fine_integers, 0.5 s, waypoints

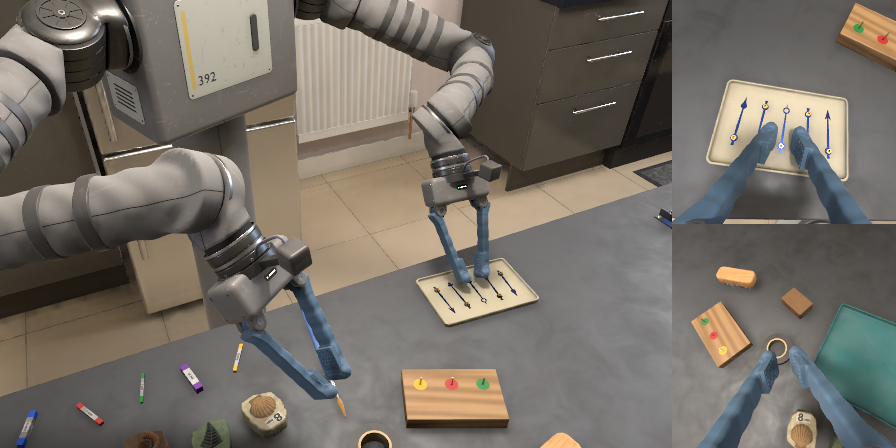R 610 -264 135, 59 16 -79, 26 -97 0, 14. L 564 109 29, 54 -26 -80, -43 -90 0, 17. Camera 904 -542 650, -57 57 -60, 71 71 0
61043,-26354,13525,-28679,-3715,-9839,1431,56371,10939,2854,27849,-6320,9199,1686

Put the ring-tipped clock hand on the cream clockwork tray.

61040,-26355,13528,-28679,-3715,-9840,1431,53783,14807,10327,27847,-6324,9193,1686
